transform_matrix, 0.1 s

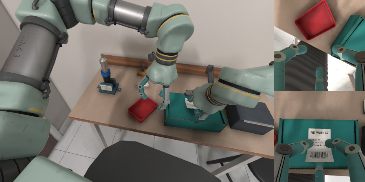R 465 -72 922, 49 9 -87, -22 -95 -22, 33, tips 0 -23 147, 20 11 147, -24 14 147. L 403 75 956, -12 4 -99, 92 -38 -13, 60, tips 0 38 147, 33 -19 147, -32 -19 146. Base. Camera 101 29 1310, 64 25 -73, 36 -93 0
right matrix: 0.844 -0.216 0.491 0.465 -0.295 -0.951 0.090 -0.072 0.448 -0.221 -0.866 0.922; gripper: 0.033; thumb: 0.000 -0.023 0.147; index: 0.020 0.011 0.147; middle: -0.024 0.014 0.147
left matrix: 0.378 0.918 -0.124 0.403 0.926 -0.376 0.041 0.075 -0.009 -0.130 -0.991 0.956; gripper: 0.060; thumb: 0.000 0.038 0.147; index: 0.033 -0.019 0.147; middle: -0.032 -0.019 0.146
base: 0.000 0.000 0.000

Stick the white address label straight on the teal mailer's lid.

right matrix: 0.844 -0.216 0.491 0.462 -0.295 -0.951 0.090 -0.072 0.447 -0.221 -0.867 0.912; gripper: 0.034; middle: -0.025 0.014 0.147
left matrix: 0.378 0.918 -0.124 0.403 0.926 -0.375 0.041 0.075 -0.009 -0.130 -0.991 0.956; index: 0.033 -0.019 0.146; middle: -0.033 -0.019 0.146
